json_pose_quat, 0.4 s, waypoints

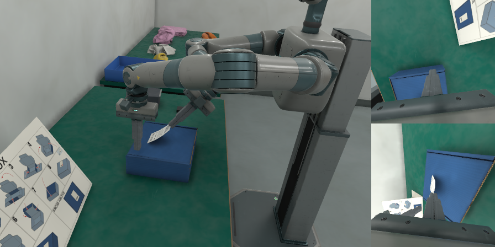R 543 220 165, 66 23 -72, -74 2 -67, 0. L 645 366 144, 0 0 -100, 100 -4 0, 0. Base. Camera 435 1194 715, 5 -87 -48, -99 -10 8
{"right": {"position": [0.543, 0.220, 0.165], "rotation": [0.333, -0.677, 0.633, -0.173], "gripper": 0.000}, "left": {"position": [0.645, 0.366, 0.144], "rotation": [0.001, 0.722, 0.692, 0.001], "gripper": 0.000}, "base": [0.000, 0.000, 0.000]}

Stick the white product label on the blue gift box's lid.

{"right": {"position": [0.518, 0.220, 0.120], "rotation": [0.333, -0.675, 0.635, -0.174]}, "left": {"position": [0.621, 0.266, 0.130], "rotation": [-0.001, 0.718, 0.696, 0.000]}}
